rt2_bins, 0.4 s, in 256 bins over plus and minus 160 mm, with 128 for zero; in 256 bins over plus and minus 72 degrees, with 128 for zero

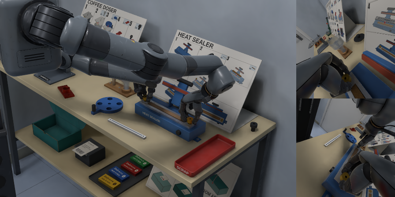R 593 -117 74, 0 0 -100, -46 89 0, 17, tips 17 30 123, 25 64 124, 6 63 124, -14 43 56. L 509 99 75, 2 -1 -100, 18 -98 1, 17, tips 16 -30 123, 25 -64 125, 6 -62 124, -14 -43 57. Base. Camera -169 -1378 1001, 37 79 -50, 91 -41 2

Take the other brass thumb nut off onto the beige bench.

0 129 128 127 128 128 102 197 128 119 130 128 134 129 128 134 129 128 128 128 127 127 128 128 128 102 198 127 138 130 128 121 129 128 123 129 128 128 128 128 128 128
